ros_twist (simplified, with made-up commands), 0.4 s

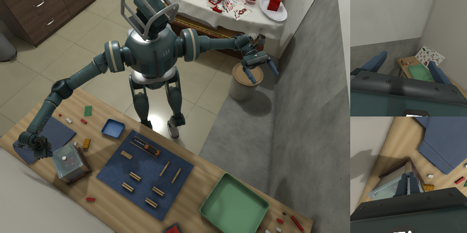R 412 -667 143, 1 0 -100, -100 -5 0, 8. L 441 451 523, 98 16 -13, 16 -99 1, 110. Base. Camera 965 -102 1308, -47 12 -88, 23 97 1

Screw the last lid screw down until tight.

right_twist: {linear: {x: 0.000, y: 0.000, z: 0.000}, angular: {x: 0.01, y: -0.01, z: -0.98}}
right_gripper: {position: 0.000}
left_twist: {linear: {x: 0.000, y: 0.000, z: 0.000}, angular: {x: 0.00, y: 0.00, z: 0.00}}
left_gripper: {position: 0.110}
cmd_vel: {linear: {x: 0.000, y: 0.000}, angular: {z: 0.000}}
